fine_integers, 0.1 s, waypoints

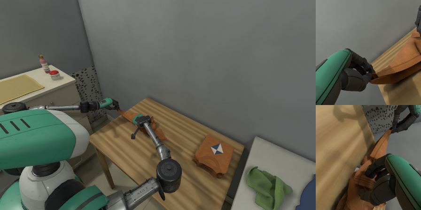R 626 55 52, 50 0 -87, 1 100 0, 35, tips 15 22 124, 21 72 125, 4 72 125, -12 71 122, -27 73 109. L 611 285 97, 55 -17 -82, -79 21 -58, 0, tips 14 -51 120, 24 -56 126, 4 -54 125, -12 -49 122, -28 -51 109. Base. Camera 114 -447 812, 63 46 -63, 60 -80 3
62598,5545,5203,120,26232,28,3491,1510,2241,12416,2071,7232,12520,421,7230,12512,-1219,7077,12174,-2707,7265,10931,61114,28462,9735,-16323,21456,-6985,0,1441,-5137,11992,2428,-5621,12595,369,-5374,12484,-1224,-4933,12154,-2767,-5093,10916,0,0,0

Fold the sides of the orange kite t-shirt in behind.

62596,5550,5210,291,26337,6,3183,1510,2341,12416,2072,7055,12521,421,7030,12512,-1319,7077,12174,-2807,7265,10931,61077,28436,9815,-16398,21372,-6914,0,1983,-7241,10706,1924,-3496,11601,489,-4615,12073,-1224,-4928,12156,-2757,-5138,10917,30,33,3
